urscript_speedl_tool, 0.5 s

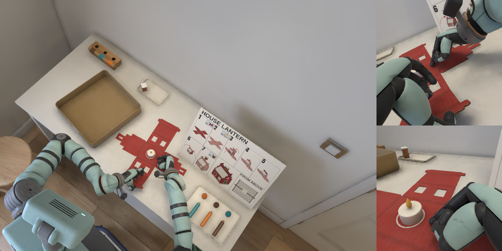R -32 1538 532, -66 66 36, 48 -1 88, 0, tips 18 37 68, 14 43 105, 5 37 63. L -110 1505 416, 41 90 -13, -48 10 -87, 32, tips 13 -8 91, 13 -68 91, 5 -37 63. Base. Camera 1549, 6 91 42, 100 -7 0

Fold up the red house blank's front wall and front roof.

speedl(in_tool([-0.001, 0.002, 0.001, 0.00, 0.00, 0.00]), a=5) # right
rq_move(255) # right
set_thumb([0.000, 0.000, 0.000]) # right
set_index([0.000, -0.003, -0.001]) # right
set_middle([0.000, 0.000, 0.000]) # right
speedl(in_tool([0.001, 0.026, -0.015, 0.00, 0.00, 0.00]), a=5) # left
rq_move(173) # left
set_thumb([0.000, 0.000, 0.000]) # left
set_index([0.000, 0.000, 0.000]) # left
set_middle([0.000, 0.000, 0.000]) # left
set_base([0.000, 0.000, 0.000])
